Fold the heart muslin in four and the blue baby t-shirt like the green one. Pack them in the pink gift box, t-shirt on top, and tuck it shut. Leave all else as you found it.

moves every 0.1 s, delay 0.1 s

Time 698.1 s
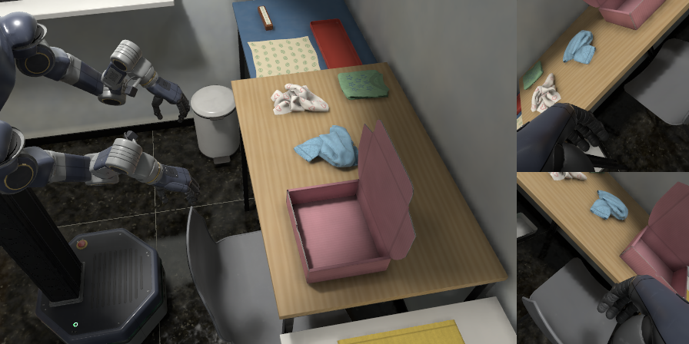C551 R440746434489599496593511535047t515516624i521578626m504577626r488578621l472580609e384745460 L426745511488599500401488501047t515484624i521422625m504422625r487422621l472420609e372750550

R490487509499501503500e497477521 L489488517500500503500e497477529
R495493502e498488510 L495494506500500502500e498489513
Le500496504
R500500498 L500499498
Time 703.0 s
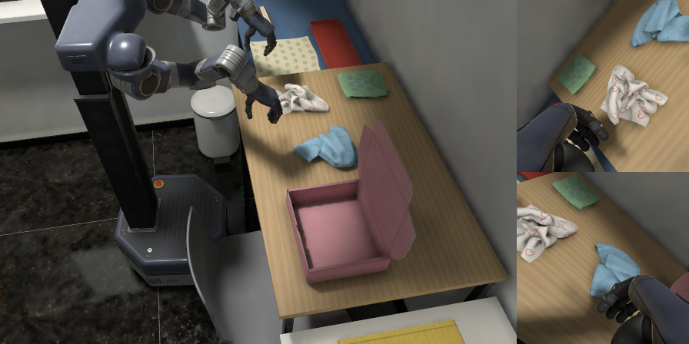C551 R498740504484599497596516521047t515516624i521578626m504577626r488578621l472580609e449733544 L495740586483599502402483514047t515484624i521422625m504422625r487422621l472420609e452739637

Ri500501500
Rt500494501i501507501m500504500r500495499l500499500
Rt500485501i502516501m501513501r500479490l502486498
Rt500477499i503523499m502522500r501466470l506465484
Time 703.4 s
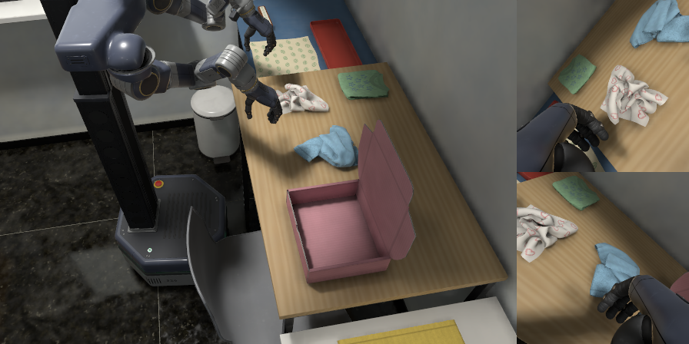C551 R498740504484599497596516521049t515514625i521580626m504578626r488577621l472580609e449733544 L495740586483599502402483514047t515484624i521422625m504422625r487422621l472420609e452739637

Rt500478498m502523500r502468456l507460462
Ri501511498m502516499r502484459l504476456
Ri500505499r501496479l500494470
Rl500501489
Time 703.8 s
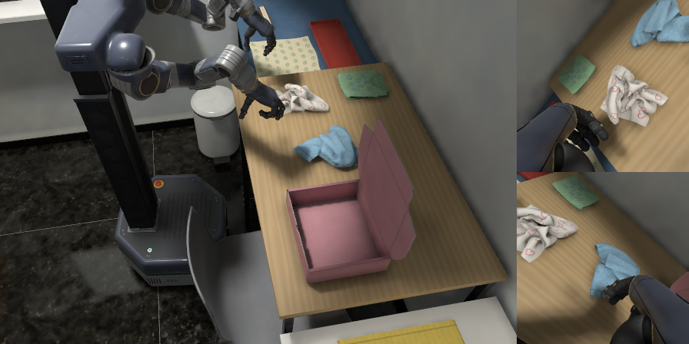C551 R498740504484599497596516521096t515489623i524603625m506604626r489539577l479537573e449733544 L494740586483599502402483514047t515484624i521422625m504422625r487422621l472420609e452739637

Rr500500498l501500498
R500501502t500512502i500493501m500493500r500501496l501500497
R502503509500499499500t500517502i500488501m500488500e490495510
R504506516501498498500i500487501m500489500e483489519
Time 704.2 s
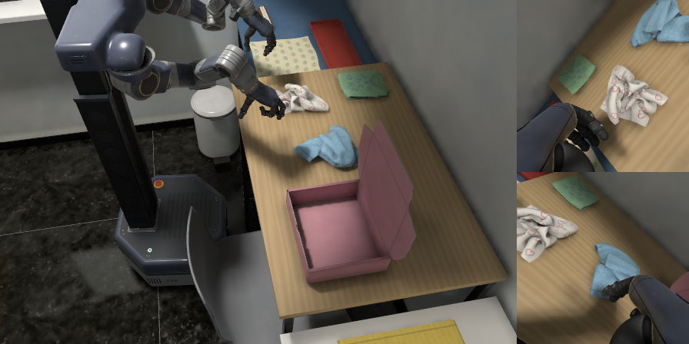C551 R498740504484599497596516521096t515490624i523603625m507605626r490540569l479538561e448733544 L495740586483599502402483514047t515484624i521422625m504422625r487422621l472420609e452739637

R506508522501498497500t500510500i500489500m500489500r500500499e477486522
R508509525501498497500t500509500i500489500m500488500e474485522
R508510526501497497500t500511500i500490500m500488500e475491516
R508510526501497496500t500510500i500490500m500488500e477501508
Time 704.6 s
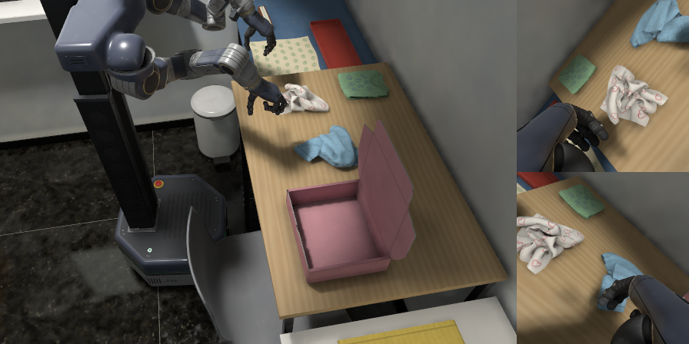C551 R501743513487599498596513524065t515508625i523587626m506589626r490540566l479539559e439728552 L494740586483599502402483514047t515484624i521422625m504422625r487422621l472420609e452739637

R508510525500497496500t500509500i500489500m500488500
R508509525501497496500t500508500i500489500m500489500
R507509525501498497500t500502500i500494500m500494500
R507510526501498497500t500504500i500497500m500497500
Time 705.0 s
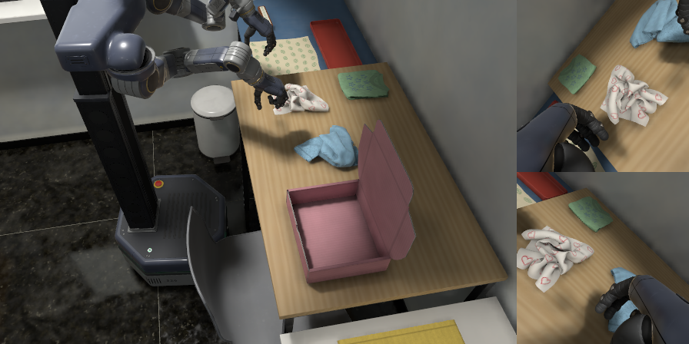C551 R505748525493600498595508529039t515519625i523573626m506573626r490540566l479539559e430730554 L494740586483599502402483514047t515484624i521422625m504422625r487422621l472420609e452739637

R508510526501497496500t501503499i500497499m500497499e486512495
R508510525501497496500t501511497i500494498m500494498r500500498l500501499
R508512524501498497500t500502500i501500500m500499500r500501500l500501500
R508515522501498498500i500502501m500502501r500500501l500500501
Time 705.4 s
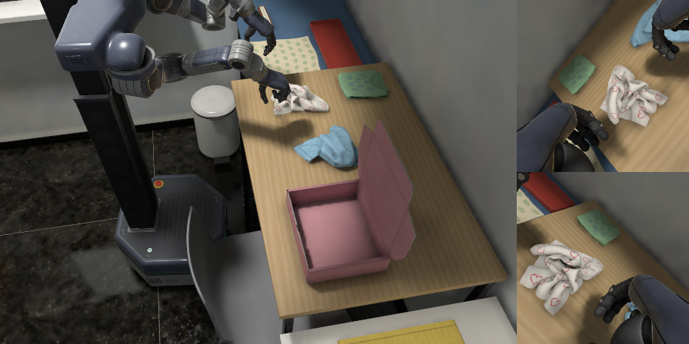C551 R509752537498600499594503533028t515525624i523568625m506568625r490540566l479539559e423734553 L494740586483599502402483514047t515484624i521422625m504422625r487422621l472420609e452739637

R508517521501497498500i500503501m500503501r500500501
R508520518
R507522516501498499500
R506520513e498504497
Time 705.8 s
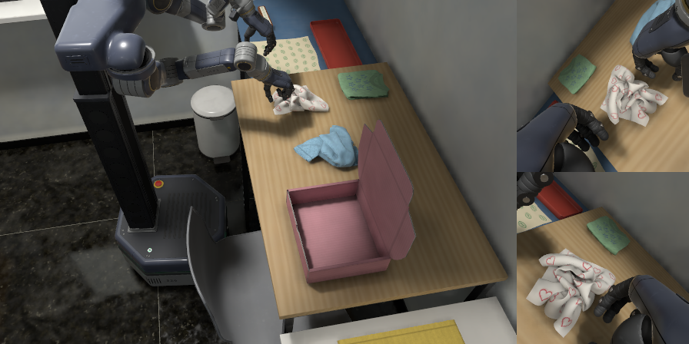C551 R512760546500600500593500536031t515524625i524570626m506570625r490540566l479539560e420737551 L494740586483599502402483514047t515484624i521422625m504422625r487422621l472420609e452739637

R504514509500499500500e499501499
R502507505e500501500
Re500501500
R499500499
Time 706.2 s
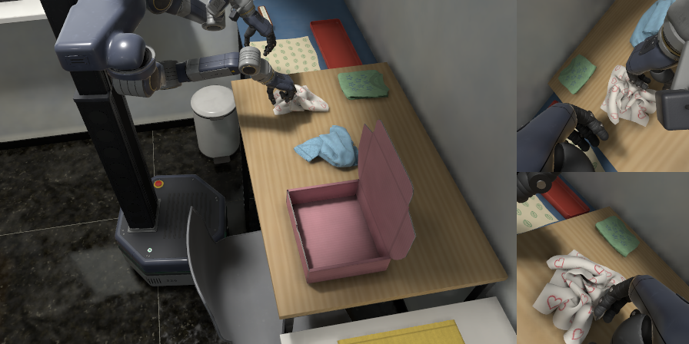C551 R515767551500600500593500537031t515524625i524570626m506570625r490540566l479539560e419739550 L494740586483599502402483514047t515484624i521422625m504422625r487422621l472420609e452739637

hold
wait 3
R500499499
hold
hold
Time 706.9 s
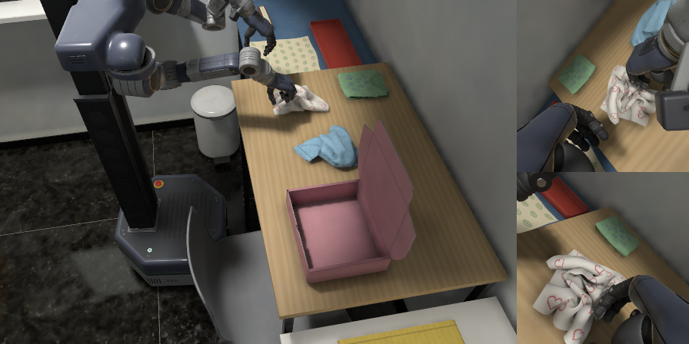C551 R515767551500600500593500537031t515524625i524570626m506570625r490540566l479539560e419739550 L494740586483599502402483514047t515484624i521422625m504422625r487422621l472420609e452739637

hold
R499503499
R499507499500500499500
R499511499
R499513499501500499500
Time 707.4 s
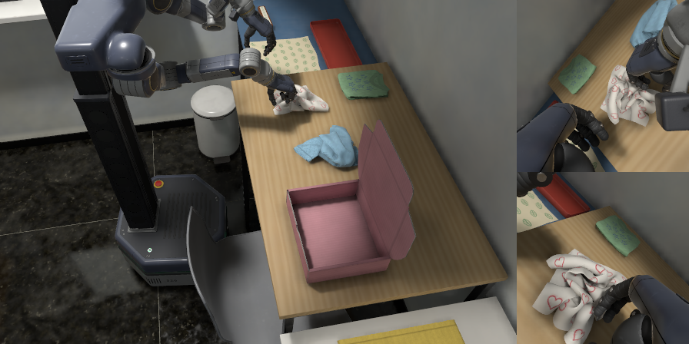C551 R515768551500600500593500537031t515524625i524570626m506570625r490540566l479539560e419740549 L494740586483599502402483514047t515484624i521422625m504422625r487422621l472420609e452739637

R499514499
R499515499500499499500
R500514500
R500513500500500499500
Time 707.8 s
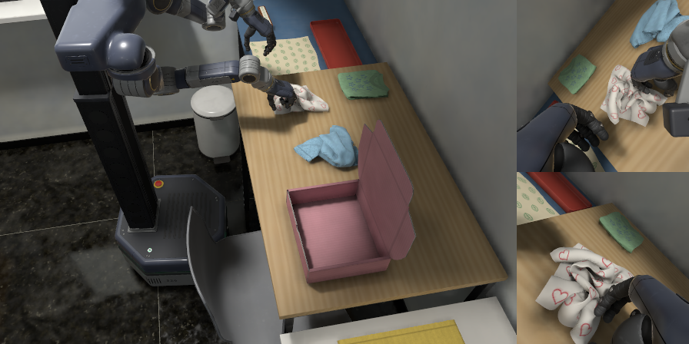C551 R515776551501600500592499538031t515524625i524570626m506570625r490540566l479539560e417744546 L494740586483599502402483514047t515484624i521422625m504422625r487422621l472420609e452739637

R499510499
R499506499e498501499
R499503499e499499501
Re500499501
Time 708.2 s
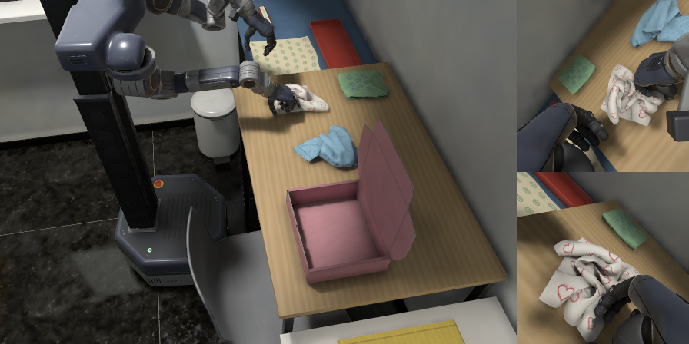C551 R515779551502600501593497538031t515524625i523570625m506570625r490540566l479539560e416745545 L494740586483599502402483514047t515484624i521422625m504422625r487422621l472420609e452739637

R499502499500500500500
hold
Rt500506500i500496500m500496500
R499501499t500507500i500495500m500495500
Ri500495500m500495500
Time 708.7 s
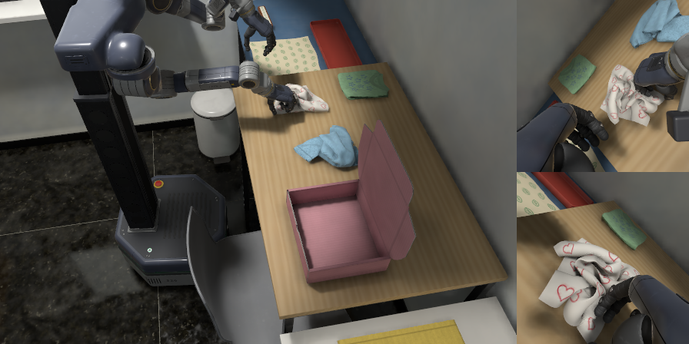C551 R515779551503600501593497537030t515524625i523569625m506569625r490540566l479539560e416744545 L494740586483599502402483514047t515484624i521422625m504422625r487422621l472420609e452739637

Rt500506500i500494500m500495500
Rt500506500i500494500m500495500
R498501499t500506500i500494500m500495500
Rt500506500i500494500m500494500
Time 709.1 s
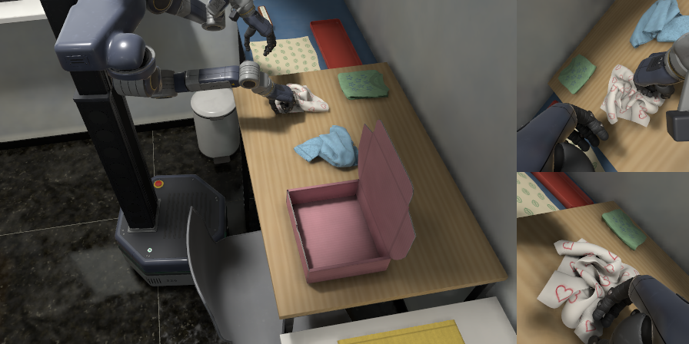C551 R516779551503600501593497537015t515533625i524563626m506562626r490540566l479539560e416744545 L495740586483599502402483514047t515484624i521422625m504422625r487422621l472420609e452739637

Rt500506500i500494500m500494500
Rt500506500i500493500m500494500
Rt500507499i500493499m500494499
Rt500507499i500492499m500494499
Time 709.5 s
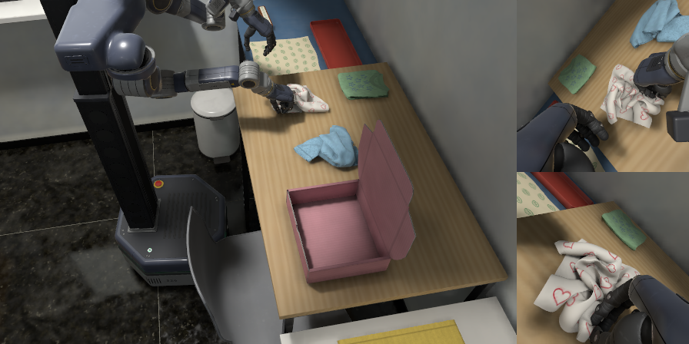C551 R515779551503600501593497537002t515539625i524557626m506556626r490540566l479539560e416744545 L494740586483599502402483514047t515484624i521422625m504422625r487422621l472420609e452739637

Ri500492498m500493499
Rt500503499i499498499
Rt501512496i498494498m499495497
Rt504529488i496488495m498488493r500500497l500500498
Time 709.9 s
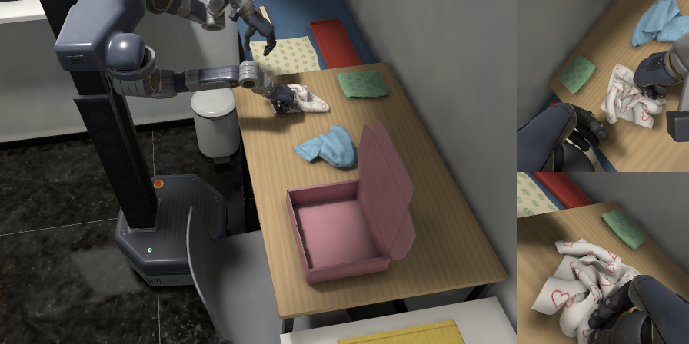C551 R515779551503600501593497537000t514538626i525551626m507552627r490540566l479539560e416744545 L494740586483599502402483514047t515484624i521422625m504422625r487422621l472420609e452739637

Rt506542478i494480491m497482488l501500497
Rt507546473i493479489m497479486r500500497
Rr500500497l501501497
Rr500500497
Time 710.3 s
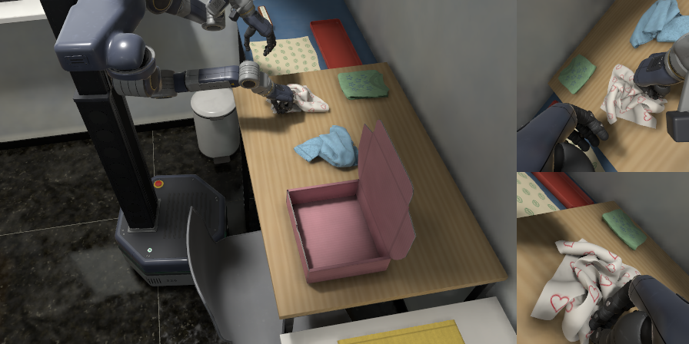C551 R515779551503600501593497537000t514541625i524549625m507552626r490540564l479539557e416744545 L494740586483599502402483514047t515484624i521422625m504422625r487422621l472420609e452739637

Rr500500497l500500498
R498498498r500500497l500500498
R498494496l500500498
R497489496r500501497l500501498
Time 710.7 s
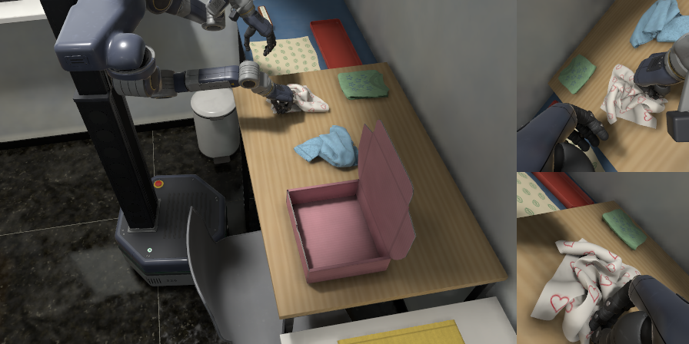C551 R515779551503600501593497537000t513541625i524549625m507552626r490540560l479540554e416744545 L494740586483599502402483514047t515484624i521422625m504422625r487422621l472420609e452739637

R497486495l500501498
R496486495
R496486495r500501499l500501499
R497489496l500501499
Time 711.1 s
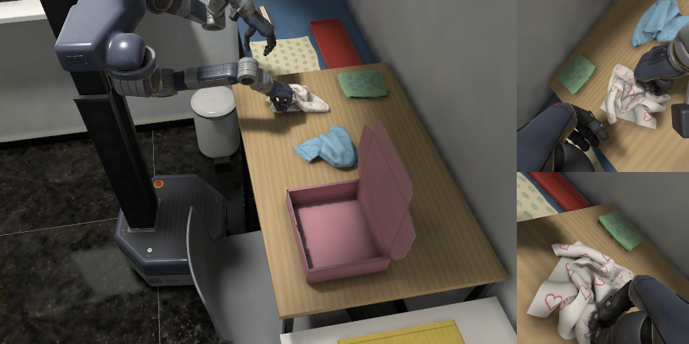C551 R514774550503600501593497538000t513541625i524549625m507552626r490541557l478541552e416743546 L494740586483599502402483514047t515484624i521422625m504422625r487422621l472420609e452739637

R499493497r499501499
R499497498r499501499
hold
Rr500501499
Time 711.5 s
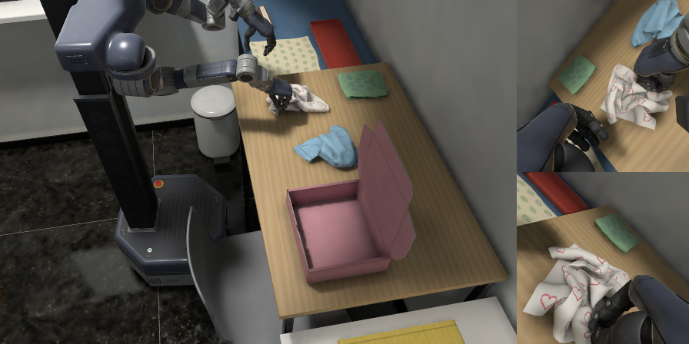C551 R514771549503600501593497538000t513541625i524549625m507552626r490542556l478542551e417743547 L494740586483599502402483514047t515484624i521422625m504422625r487422621l472420609e452739637

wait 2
Lt500503501i500496501m500498501r500501500
Lt500512502i501488502m501491502r500513496l501507500
Lt500521500i502478500m502481501r501530479l504528491
Lt500523498i502479498m502477499r503536455l507541470
Lt500517497m502481498r503523453l505531455
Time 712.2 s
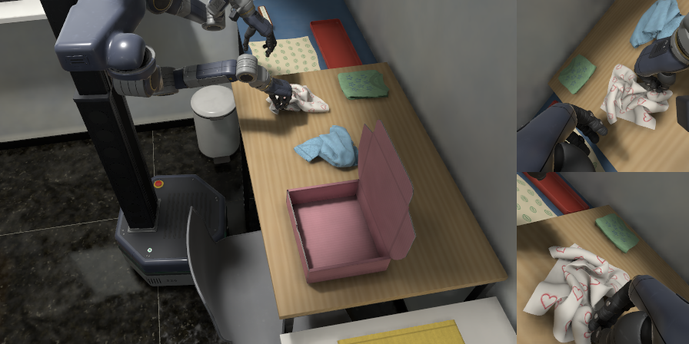C551 R514771549503600501593497538000t513541625i524549625m507552626r490543556l478542551e417743547 L494740586483599502402483514070t515495626i522409627m505413627r487438615l474431608e452739637

Li501493498r501507472l502512463
Ll500501483
Lm500499500r500500498l500498495
Lr500500498l500499497
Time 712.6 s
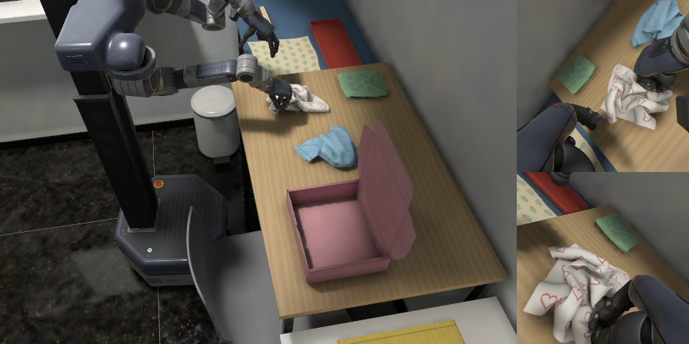C551 R514771549503600501593497538000t513541625i524549625m507552626r490543556l478542551e417743547 L494740586483599502402483514096t515512623i524395624m506394625r490460570l479462563e452739637

Lr500500498
R499499498 L499500498t500489501i500509501m500506500r500499497
R498499493500499500500 L501504497500499498500t500482501i500516501m500512500e497501502
R497500488500498500500 L503508494500499496500t500484501i500515501m500512500e494501505
R496500483500498500500 L505511492499499495500t500486500i500513500m500512500e492501507
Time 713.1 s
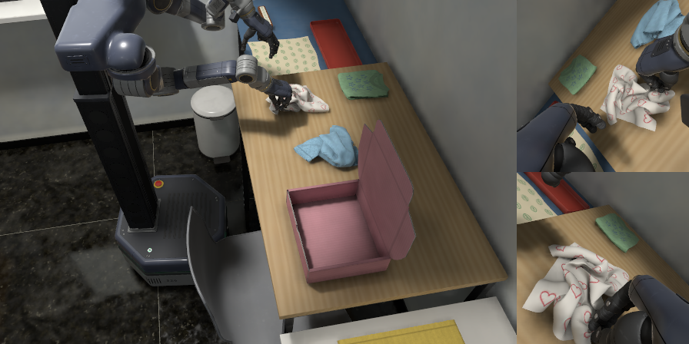C551 R513771547502600501592497539000t513541625i524549625m507552626r490543556l478542551e417743547 L495741585485599502402485513079t515499624i524407625m506402625r490460566l478461560e451739637

R495499480500498500500 L506514491499498494500t500487500i500513500m500512500e491500509
R494500479500497501500e506502498 L507515491499498494500t500487500i500512500m500512500e490501508
R494500479500497501500 L507515491499498494500t500489500i500512500m500512500e491504503
R495500479500498500500 L507515491500498495500t500492500i500505500m500512500
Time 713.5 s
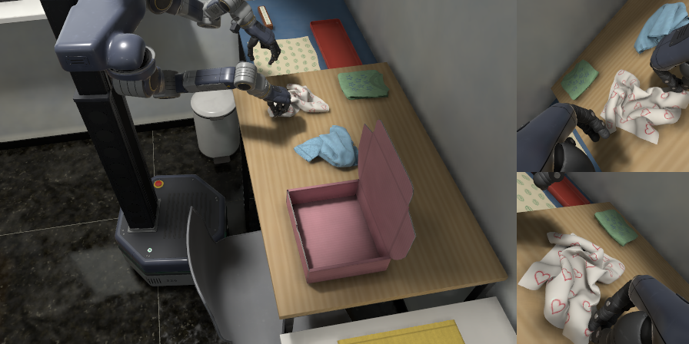C551 R512771539502600501591498542000t513541625i524549625m507552626r490543556l478542551e418745545 L499747582493600501401493511049t515483624i524422625m506417625r490459566l478461560e448740641

R495500479500498500500 L507515489500498495500t500499500i500505500m500510500
R495499479500497501500 L507515489499499496500t500498500m500505500
R495500479500497501500 L507515489499500497500t500497500i500503500
R495500480500497501500 L507515489500500498500t501483496i499509498m500507497r500500498l501500498
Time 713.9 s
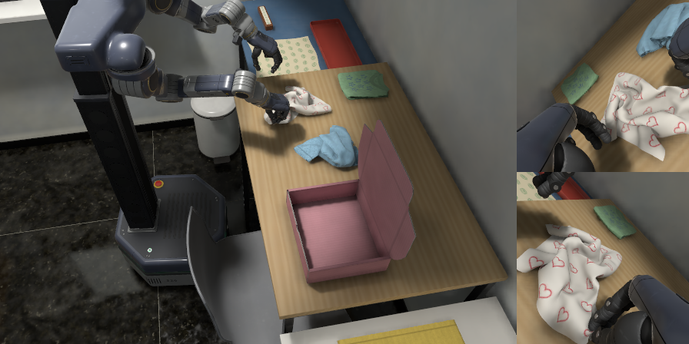C551 R510771530501600501589499546000t513541625i524549625m507552626r490543556l478542551e421747543 L503754578499600500400499509035t515479624i524429625m506428625r490459566l478461560e445743639

R494500480500497500500 L507515489500499498500t500496499i500503499m500503499r500500499l501500500
R495500479500498500500e509502495 L507515489500500498500t500504501i500498501m500499501r500500501e496509490
R495500480500498501500e510500496 L506513490r500500501l500500501e497509490
R496499486500498501500e508500497 L505509492500500499500i500497501m500498501e499505493
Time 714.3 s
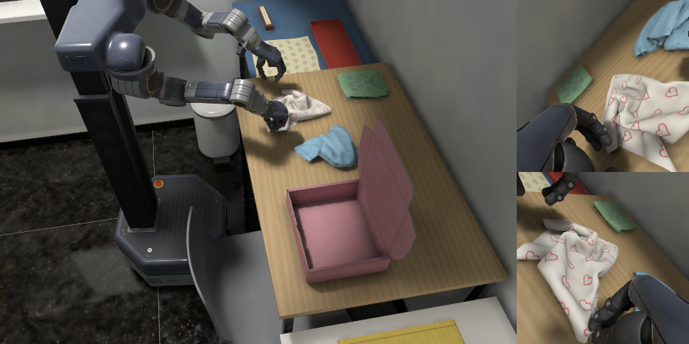C551 R508771521500600501587499549000t513541625i524548625m507552626r490543556l478542551e425748540 L506761573502600500400502509029t515474624i523431625m506430625r490460566l479461559e444747636

R497499491e505501498 L503506495e500502497
hold
R499500498 L499500499
hold
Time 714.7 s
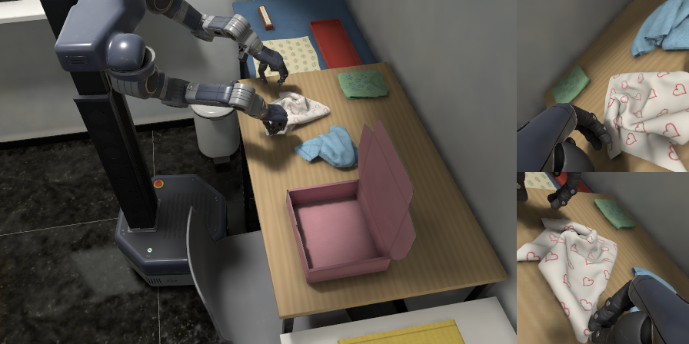C551 R508771518500600500587500550000t513541625i524548625m507552626r490543556l478542551e427749539 L508764572502600500400502508033t515477625i523429626m506429625r490460566l479461560e443748634

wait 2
L496501496500499500500
L494503491500498500500
L491505486500497500500
L490506484500496500500
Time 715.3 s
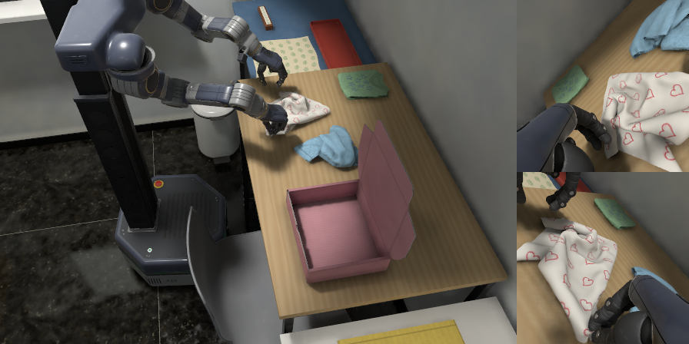C551 R508771518500600500587500550000t513541625i524548625m507552626r490543556l478542551e427749539 L507764570502600500400502507033t515477625i523429626m506429625r490460566l479461560e444749632

L489506483500496500500
L490506483500496499500
L490508484500496500500
L490510485500496500500
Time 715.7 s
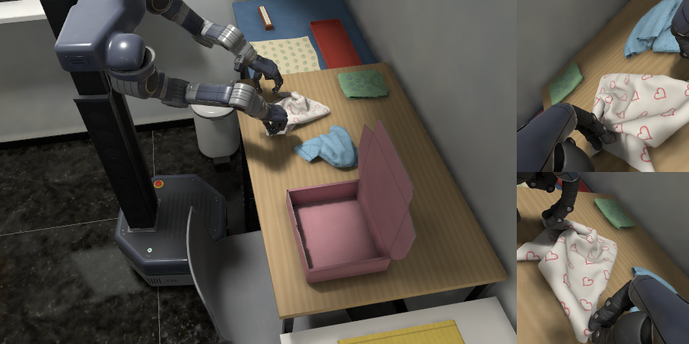C551 R508771518500600500587500550000t513541625i524548625m507552626r490543556l478542551e427749539 L503767563503600500400503501033t515477625i523429626m506429625r490460566l479461560e445751627

L492513488e500503493
L494516492500498500500
L497518496
L498518498
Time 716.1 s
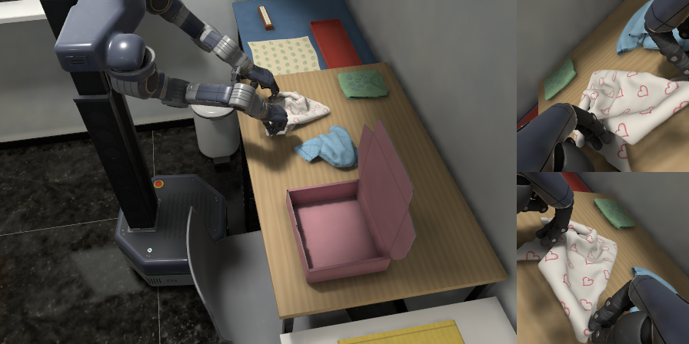C551 R508771518500600500587500550000t513541625i524548625m507552626r490543556l478542551e427749539 L500773558503600500400503496033t515477625i523429626m506429625r490460566l479461560e444753624

L499514500
L499509500
hold
hold
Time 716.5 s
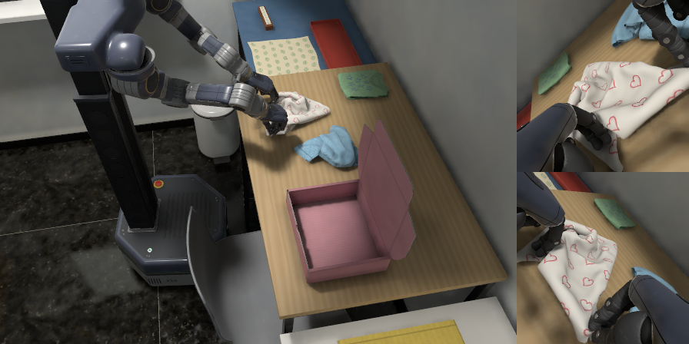C551 R508771518500600500587500550000t513541625i524548625m507552626r490543556l478542551e427749539 L500779557503600500400503496033t515478625i523430626m506429625r490460566l479461560e441755624

hold
Lt500494500i500506500m500505500
hold
Li500506500m500505500
Lt500494500i500507500m500505500
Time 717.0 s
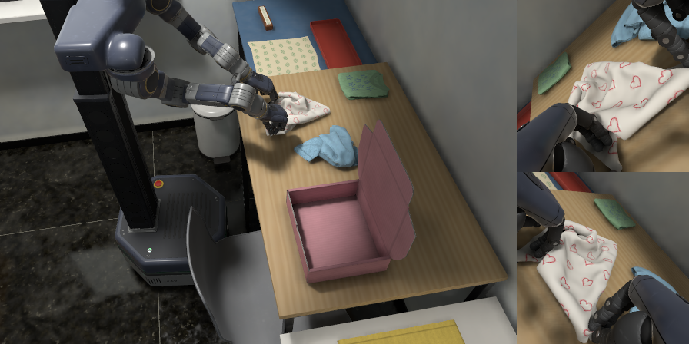C551 R507771518500600500587500550000t513541625i524548625m507552626r490543556l478542551e427749539 L500779557502600500400502496027t515475625i524433626m506433625r490460566l479461560e441755624

Lt500494500i500506500m500505500
Lt500494500i500507500m500505500
Lt500494500i500507500m500505500
Lt500493499i500507499m500505500
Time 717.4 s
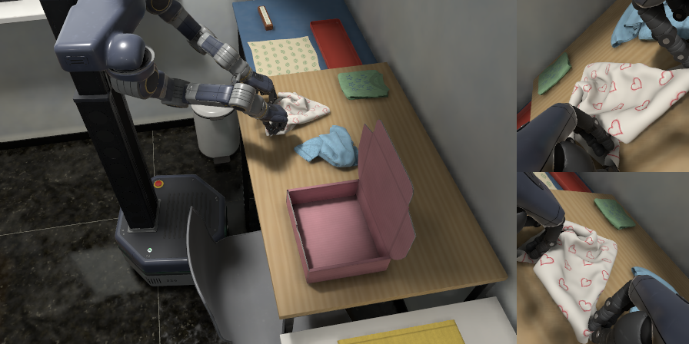C551 R508771518500600500587500550000t513541625i524548625m507552626r490543556l478542551e427749539 L500779557503600500400503496016t515470625i524440626m506439625r490460566l479461560e441755624

Lt500493499i500508499m500505500
Lt500494500i500507499m500505500
Li500506499m500505500
Lt500494500i500502500m500505500
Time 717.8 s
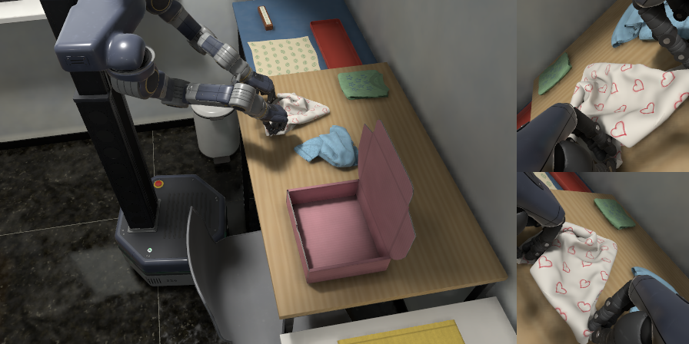C551 R508771518500600500587500550000t513541625i524548625m507552626r490543556l478542551e427749539 L500779557503600500400503496002t515464625i524448626m506445625r490460566l479461560e441755624

Lt500492500m500506500
Lt500491499m500506499
Li499502499m500503499
Lt502477492i496513495m499511494r500500499l500500499
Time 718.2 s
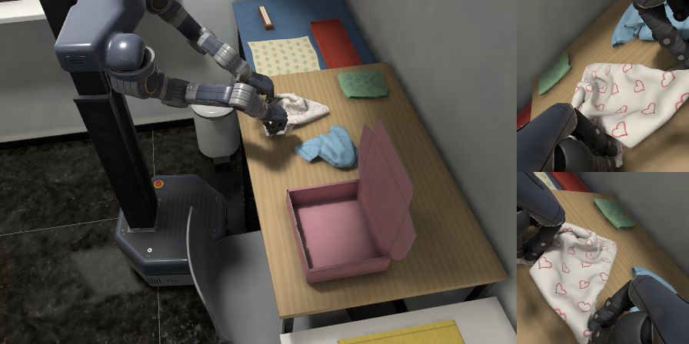C551 R507771518500600500587500550000t513541625i524548625m507552626r490543556l478542551e427749539 L500779557503600500400503496000t515461626i525448626m507449627r490460566l479461560e441755624

Lt504462482i493520491m497518489r500500497l500500497
Lt506451472i491525487m496523485l501500497
Li491523488m495523486r500500497
Lr500500497l501499498
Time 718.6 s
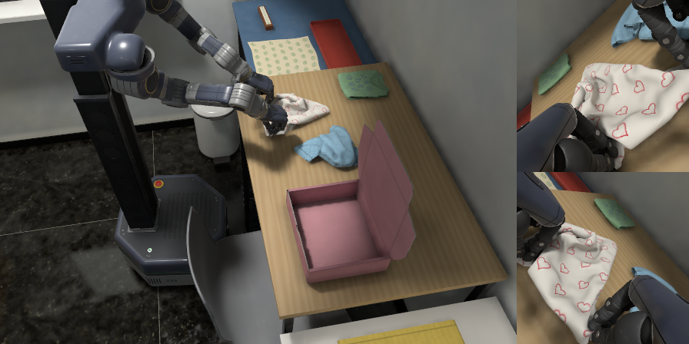C551 R508771518500600500587500550000t513541625i524548625m507552626r490543556l478542551e427749539 L500779557503600500400503496000t514458626i525451625m507451626r490460564l479461557e441755624

Ll501500498
Lm497520486r500500497l500500498
Lr500500497l500500498
Ll500500498
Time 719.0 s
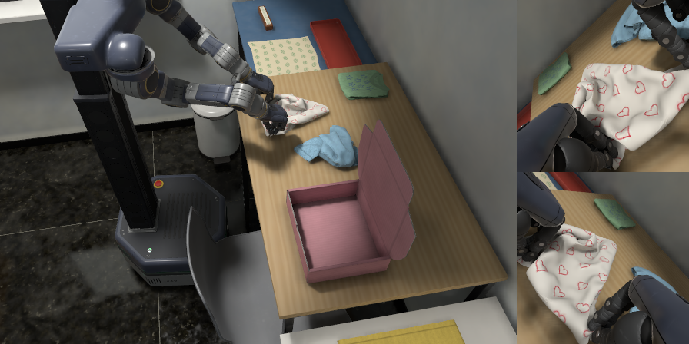C551 R507771518500600500587500550000t513541625i524548625m507552626r490543556l478542551e427749539 L500779557503600500400503496000t515456625i525451625m506453625r490460561l479461555e441755624

Lr500499497l500499498
Ll500499498
hold
Lr499499499l500499499
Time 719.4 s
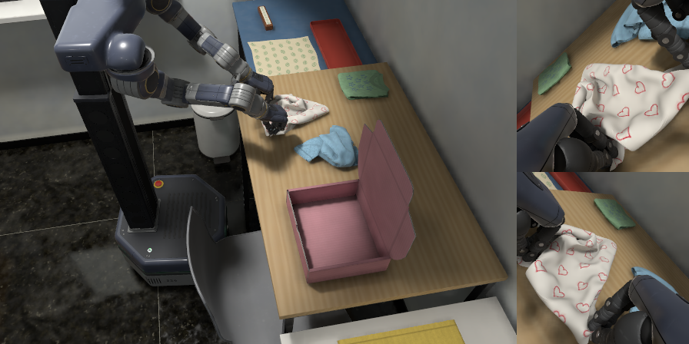C551 R508771518500600500587500550000t513541625i524548625m507552626r490543556l478542551e427749539 L500779557503600500400503496000t515454625i525451625m506455625r490459557l479459552e441755624

hold
Lr500499499
Lr500498499
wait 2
R499493502500500498500 L499494504
R500486504501501497500 L499487508501501499500
R501479505502502497500 L499478511500502498500e504493509
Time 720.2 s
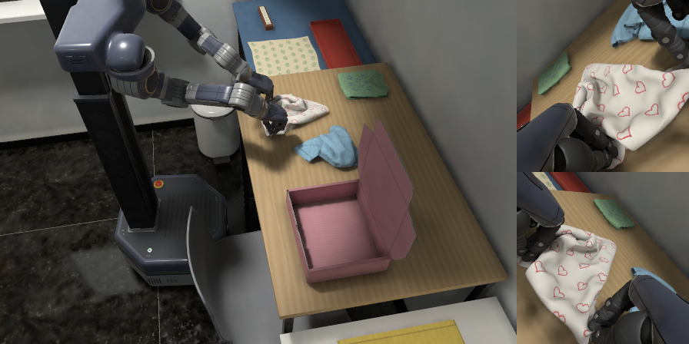C551 R508770518501600500587499550000t513541625i524548625m507552626r490543556l478542551e427749539 L499778558502600500400502496000t515454625i525451625m506455625r490457556l478459551e441755624

R501476506502503496500 L498473512500502498500
R502475506502502495500 L499471513500502497500
R503474506502502495500e506489509 L501471512500501496500
R504474505502502495500 L503471511500501495500
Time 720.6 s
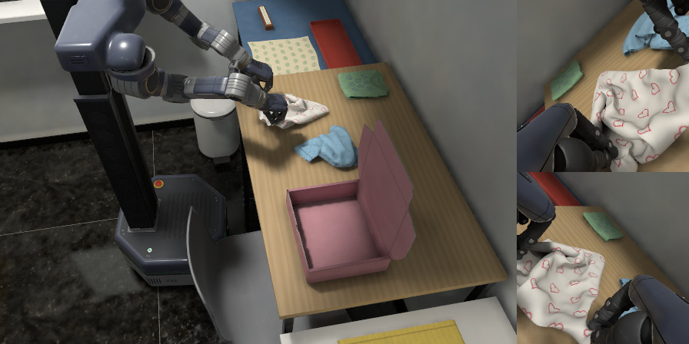C551 R509760521507600503588492547000t513541625i524548625m507552626r490543556l478542551e428746542 L499768563506600500400506499000t515454625i525451625m506455625r490457556l478459551e442752628

R505474506503502495500 L504471511500500494500
R505475506503502495500 L504471511500500494500e509490508
R504475506502502494500 L504472510500500494500e510489508
R504475505502501494500 L505471510500500494500e509489507
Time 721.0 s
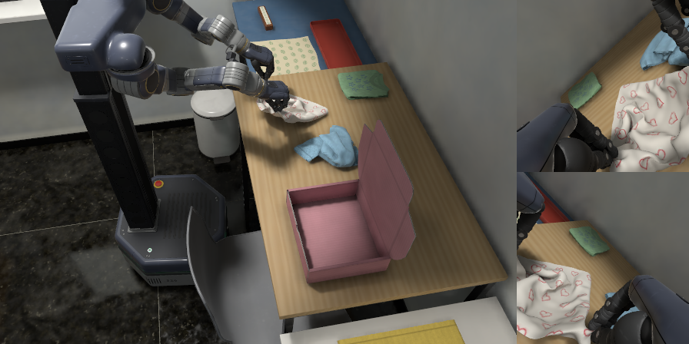C551 R511749524514599507589484544000t513541625i524548625m507552626r490543556l478542551e431741546 L502755568514599500401514500000t515454625i525451625m506455625r490457556l478459551e445749631

R504475505502501494500 L504471510500500494500
R504475505503502494500 L504471510501500493500
R504475506503502494500 L505472510500500493500
R504475506502502495500e505487508 L505471510500500494500
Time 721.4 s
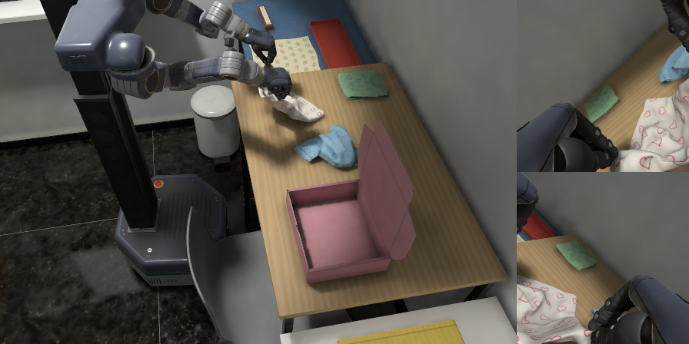C551 R514738527523597510588475541000t513541625i524548625m507552626r490543556l478542551e432738548 L504742573524597500403524500000t515454625i525451625m506455625r490457556l478459551e448745634

R504474505502502495500e505486508 L504471510500500494500
R504475505503502494500e504488506 L504471509500500494500
R504475505503502494500 L505472510500500494500
R504475506502501494500 L504472510500500493500
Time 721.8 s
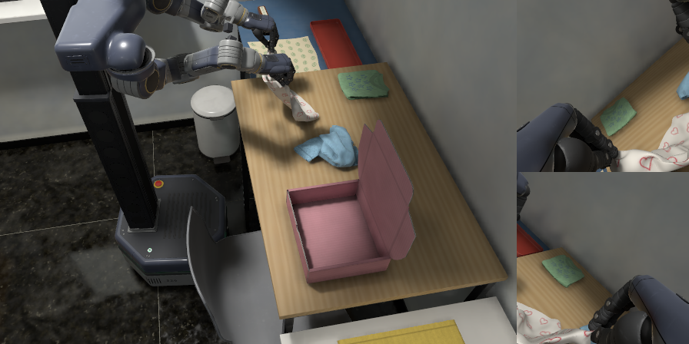C551 R517727530531594513587466537000t513541625i524548625m507552626r490543556l478542551e434732551 L507730578532595500405532500000t515454625i525451625m506455625r490457556l478459551e452740637

R504475505502501494500 L504471510500500493500e506486509
R504475505503502494500 L504471509500500494500e507484509
R504474505503502495500 L505471510500500494500t505461476
R504475505502502495500 L505471510500500493500
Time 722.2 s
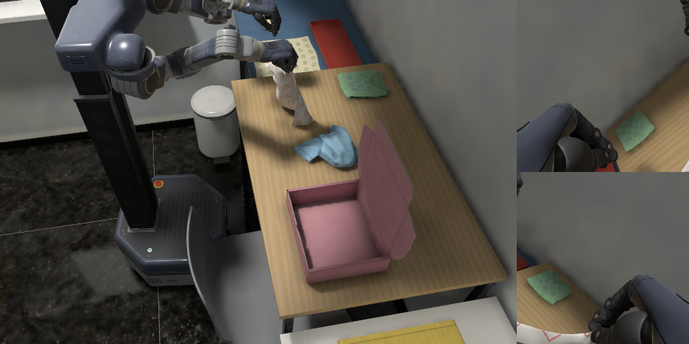C551 R519716533539591515584458534000t513541625i524548625m507552626r490543556l478542551e435728554 L509717583541591500409541500000t516451624i524454624m506454625r490457556l478459551e455734640

R504476505502502494500 L504473509500500494500i492518490
R503482504502501495500 L503479506500500496500t499506501i500496501m500496500r500501502l500500501
R502488502e502493503 L501487504500500497500r500502505l501501504
Re500495503 L500494501r500502507l501502506
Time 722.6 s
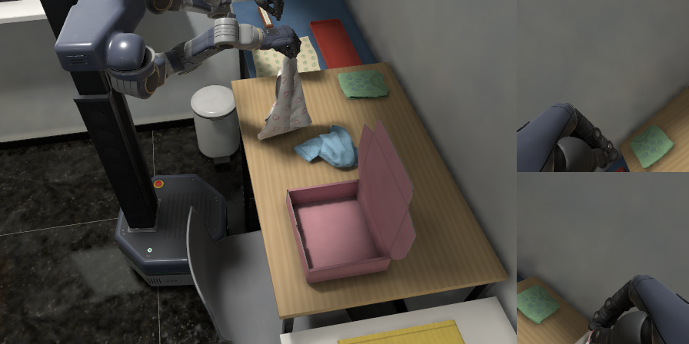C551 R521706536546587517582451530000t513541625i524548625m507552626r490543556l478542551e436725555 L512706587548587500413548500000t516451624i525453625m506453625r490457556l478459551e457729642

R499498499m497479487 Lt501492496i498504498m500505497r500501502l501501502
Lt501490495i498505498m499505497r500499497l500499498
Lt500494496i499503499m499504498r500500497l500499498
Lt499499498i500501500m499501500r500499497l500499498
